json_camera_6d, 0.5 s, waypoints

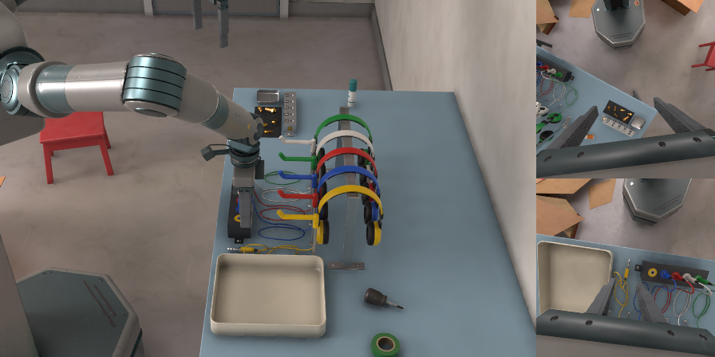R -54 88 1689, 0 78 63, 3 -63 78, 49. L -166 -419 1997, -1 78 63, -58 -51 63, 128. Camera 1257, 1 -78 -63
{"right": {"position": [-0.054, 0.088, 1.689], "rotation": [-1.000, -0.018, 0.022, 0.029, -0.627, 0.779], "gripper": 0.049}, "left": {"position": [-0.166, -0.419, 1.997], "rotation": [-0.813, 0.359, -0.459, -0.583, -0.512, 0.631], "gripper": 0.128}}

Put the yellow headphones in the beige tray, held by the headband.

{"right": {"position": [-0.006, -0.001, 1.619], "rotation": [-1.000, -0.026, 0.015, 0.028, -0.622, 0.782], "gripper": 0.054}, "left": {"position": [-0.166, -0.419, 1.997], "rotation": [-0.813, 0.361, -0.458, -0.583, -0.512, 0.631], "gripper": 0.128}}
